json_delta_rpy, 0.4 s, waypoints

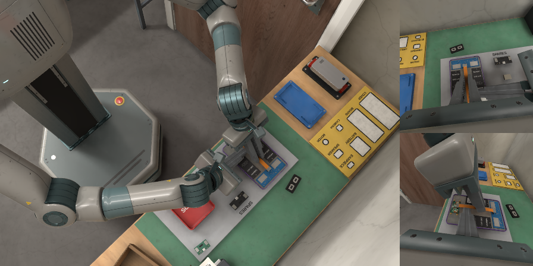R 573 282 30, 0 77 -64, 100 1 1, 0. L 613 307 41, 49 0 -87, 1 -100 0, 11. Base. Camera 693 -11 1179, -21 21 -96, 70 72 0

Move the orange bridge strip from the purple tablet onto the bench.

{"right": {"position": {"x": -1.4, "y": -3.3, "z": -16.8}, "rotation": {"roll": -2.0, "pitch": 0.5, "yaw": 0.0}}, "left": {"position": {"x": 2.7, "y": 33.2, "z": 18.1}, "rotation": {"roll": 0.0, "pitch": 0.1, "yaw": 2.0}, "grip": 0.00}, "base": {"forward": 0.1, "left": 0.0, "turn_left": 0.0}}
